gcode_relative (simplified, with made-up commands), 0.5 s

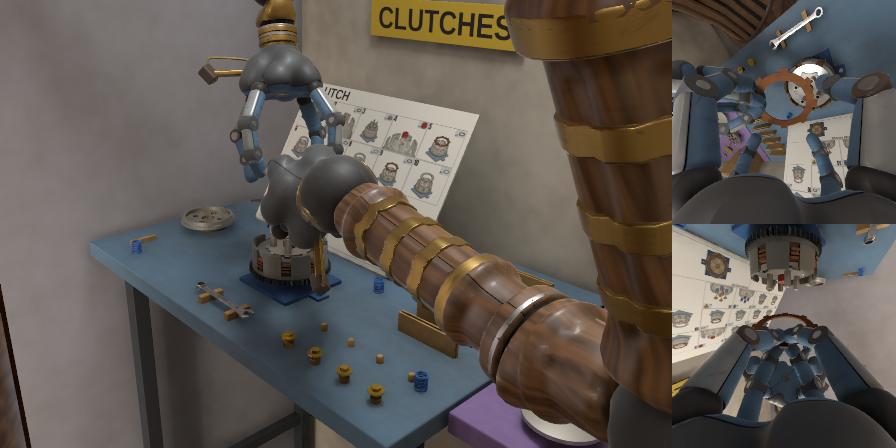R 599 159 993, 68 65 -33, -32 67 67, 1, tips 0 -9 177, 10 0 177, -1 11 178, -11 1 178. L 645 206 1021, -26 -26 -93, -4 96 -26, 120, tips 0 70 179, 69 0 179, 0 -69 179, -69 0 179. Base. Camera -146 -354 1307, 80 48 -36, 52 -86 1

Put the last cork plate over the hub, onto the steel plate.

T1 G91 G1 X0.0 Y0.0 Z0.0 A0.0 B0.0 C0.0 S0.2
T1 M100 (ring) 1.0 -1.0 -1.0
T2 G91 G1 X-9.1 Y-8.0 Z-28.2 A-0.6 B0.7 C0.2 S126.0
